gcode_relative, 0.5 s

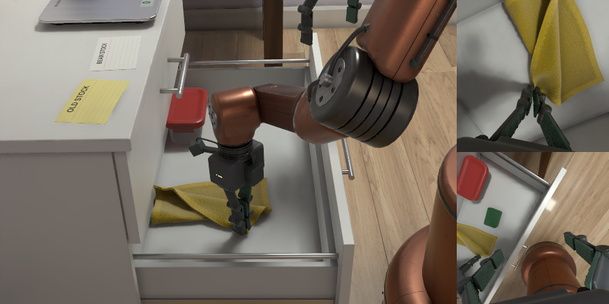R 510 14 273, 0 0 -100, 0 -100 0, 138. L 406 388 26, 1 -5 -100, 11 -99 5, 4. Camera -300 1033 869, 62 -54 -57, -68 -73 -4

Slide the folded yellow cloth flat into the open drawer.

T2 G91 G1 X6.6 Y-7.5 Z45.8 A0.6 B0.4 C8.0 S4.0
